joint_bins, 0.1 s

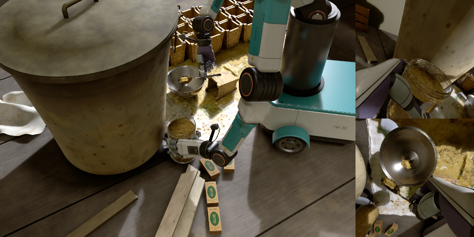R joints 58 37 -92 87 65 -38 131, 390 -29 160, -18 88 -44, -1 -45 -89, 0, tips 15 41 121, 24 53 121, 6 55 122, -8 29 64, -17 31 56. L joints 24 36 -55 42 37 53 82, 419 290 126, 43 -80 -43, -88 -47 0, 93, tips 11 16 118, 22 -114 112, 4 -102 123, -12 -97 119, -28 -112 91. Torso joints 5. Camera 183 1193 1204, 18 -67 -72, -98 -22 -4

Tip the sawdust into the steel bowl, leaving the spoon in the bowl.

131 129 127 125 127 121 126 0 128 128 128 128 128 128 128 128 128 128 128 128 128 128 128 128 128 128 128 128 128 128 255 128 128 128 128 128 128 128 128 128 128 128 128 128 128 128 128
